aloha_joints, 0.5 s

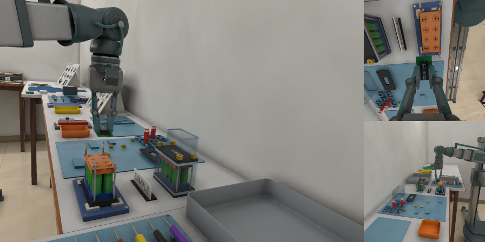R joints 66 100 58 58 1 -99 -63, 284 -518 945, 1 0 -100, 5 100 0, 17. Torso joints 586. Base. Camera -307 -379 1086, 84 -50 -19, -50 -86 9
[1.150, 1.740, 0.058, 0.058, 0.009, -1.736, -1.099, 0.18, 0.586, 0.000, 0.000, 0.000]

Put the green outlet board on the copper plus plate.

[1.248, 1.695, 0.034, 0.034, 0.006, -1.694, -1.210, 0.12, 0.586, 0.000, 0.000, 0.000]
